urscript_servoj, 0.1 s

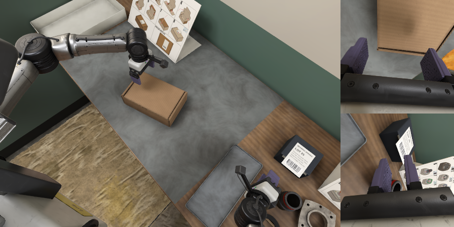R joints 91 94 -122 122 -8 -42 21, 451 -526 131, 87 -24 -42, 36 -26 90, 25. L joints 87 19 -93 72 88 -85 -38, 620 81 146, 0 0 -100, -100 3 0, 94. Torso joints 363. Base. Camera 193 -299 878, 38 23 -90, 48 -88 -2
servoj([1.5957, 1.6478, -2.1356, 2.1273, -0.1430, -0.7389, 0.3590]) # right
rq_move(186) # right
servoj([1.5112, 0.3252, -1.6222, 1.2643, 1.5380, -1.4889, -0.6618]) # left
rq_move(0) # left
set_torso([0.363])
set_base([0.000, 0.000, 0.0000])

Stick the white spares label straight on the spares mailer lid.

servoj([1.5757, 1.6577, -2.1394, 2.0259, -0.3013, -0.6794, 0.3811]) # right
servoj([1.5118, 0.3263, -1.6218, 1.2648, 1.5382, -1.4896, -0.6627]) # left
set_base([0.000, 0.000, 0.0002])
